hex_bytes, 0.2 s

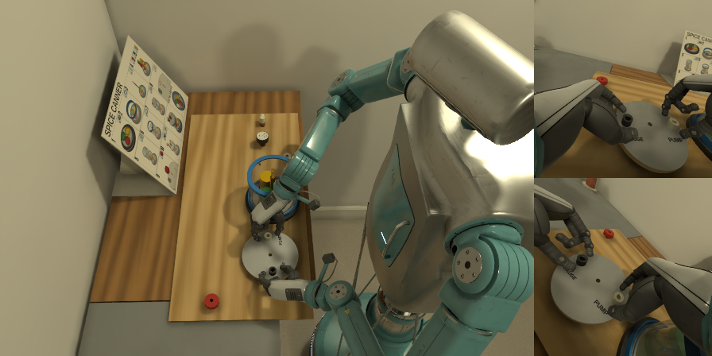R -8 1137 694, 5 99 -13, -94 0 -34, 23, tips 15 20 125, 15 73 125, 6 43 75. L 7 1140 586, -28 57 77, 94 0 34, 23, tips 15 -20 124, 16 -73 125, 6 -43 74. Base. Camera 1180, -1 79 62, 100 1 0

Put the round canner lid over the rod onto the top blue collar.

800800800800800800D6280182E8008017D1800800800800800800800800800800D467FF7CF8008028317FE800800800800800800
